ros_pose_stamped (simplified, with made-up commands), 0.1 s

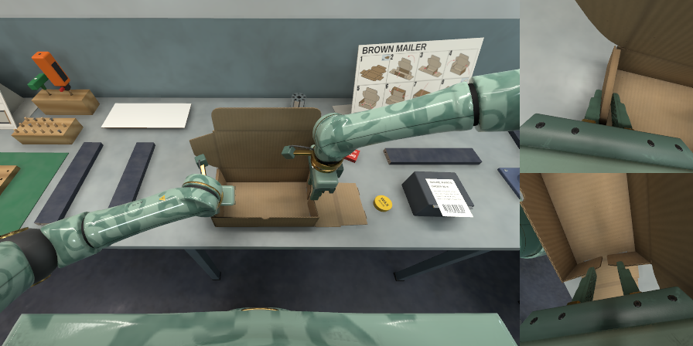R 435 -146 80, 1 1 -100, 100 0 1, 38. L 440 117 35, 50 0 -87, 1 -100 1, 18. Base. Head 0 55. Camera 122 0 601, 57 0 -82, 0 -100 0
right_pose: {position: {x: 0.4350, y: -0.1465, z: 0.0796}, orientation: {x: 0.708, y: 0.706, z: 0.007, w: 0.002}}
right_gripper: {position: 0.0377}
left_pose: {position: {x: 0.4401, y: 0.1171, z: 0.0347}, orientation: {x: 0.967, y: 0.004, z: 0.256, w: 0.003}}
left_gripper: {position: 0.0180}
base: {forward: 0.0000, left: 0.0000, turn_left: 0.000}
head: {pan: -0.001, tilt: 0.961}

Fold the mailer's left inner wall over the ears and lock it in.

right_pose: {position: {x: 0.4347, y: -0.1501, z: 0.0661}, orientation: {x: 0.708, y: 0.706, z: -0.001, w: 0.001}}
right_gripper: {position: 0.0406}
left_pose: {position: {x: 0.4430, y: 0.1221, z: 0.0303}, orientation: {x: 0.967, y: 0.003, z: 0.254, w: -0.009}}
left_gripper: {position: 0.0000}
base: {forward: 0.0000, left: 0.0001, turn_left: 0.000}
